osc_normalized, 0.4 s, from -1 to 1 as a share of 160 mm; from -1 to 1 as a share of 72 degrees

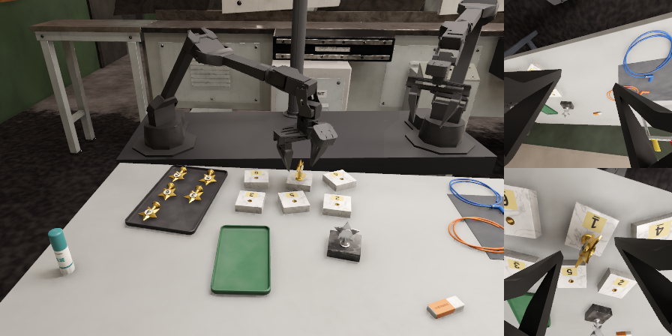R 369 -49 66, 0 -1 -100, -38 93 -1, 66. L 302 288 160, 31 -22 -93, 58 81 0, 66. Camera 1206 -180 526, -87 0 -49, 1 100 0

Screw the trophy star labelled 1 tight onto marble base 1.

[-0.002, -0.002, -0.010, -0.002, 0.007, 0.529, -1.00, 0.000, 0.000, 0.000, 0.000, 0.000, 0.000, -1.00]
